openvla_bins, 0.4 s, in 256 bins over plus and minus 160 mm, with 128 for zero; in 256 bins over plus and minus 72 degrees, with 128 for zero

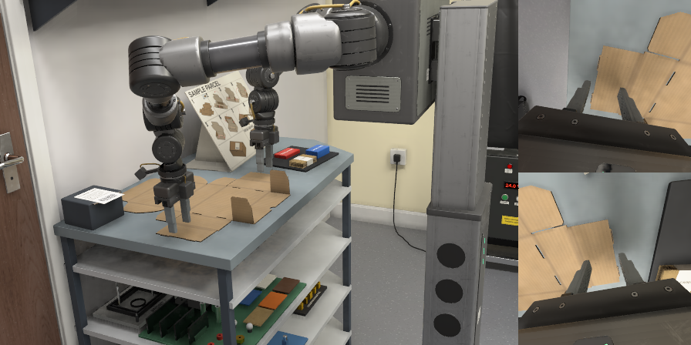R 18 -22 1913, 2 96 26, 46 -24 85, 50. L -200 126 1512, 7 92 38, 45 -37 81, 50. Base. Camera 628, -5 -95 -32

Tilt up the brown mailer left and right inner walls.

130 143 132 128 129 128 116 129 141 136 128 128 128 116 128 128 128
